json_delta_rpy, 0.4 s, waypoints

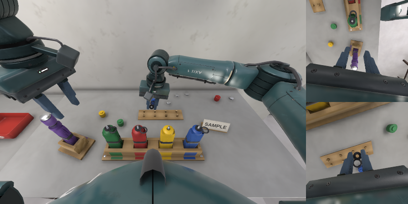R 446 5 135, 1 12 -99, 5 99 12, 21. L 300 220 292, 0 0 -100, -94 34 0, 38. Base. Head 0 45. Camera 111 0 498, 71 0 -71, 0 -100 0

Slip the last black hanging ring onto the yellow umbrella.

{"right": {"position": {"x": -34.4, "y": -13.9, "z": 32.3}, "rotation": {"roll": 3.1, "pitch": 5.0, "yaw": -28.6}, "grip": 0.00}, "left": {"position": {"x": -0.3, "y": -0.3, "z": -0.3}}, "base": {"forward": 0.1, "left": 0.0, "turn_left": 0.0}}
